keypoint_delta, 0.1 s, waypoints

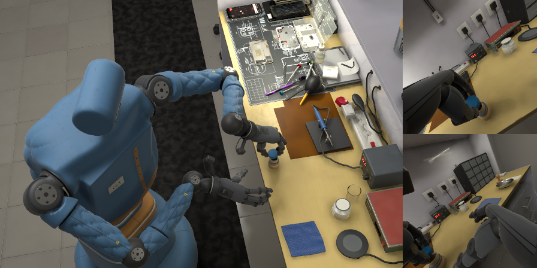R 55 1459 940, 72 41 55, 61 0 -79, 96, tips 17 -13 122, 29 106 123, 6 107 125, -18 107 121. L 122 1446 1053, 17 99 2, -98 17 -14, 26, tips 16 -23 123, 25 -66 125, 6 -66 124, -14 -42 57. Camera 1527, -7 78 62, 100 9 0

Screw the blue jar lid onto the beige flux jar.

R500500500t500500500i500500500m500500500r500500500 L500519500516497503488502499t505461485i498519493m500518492r500501501
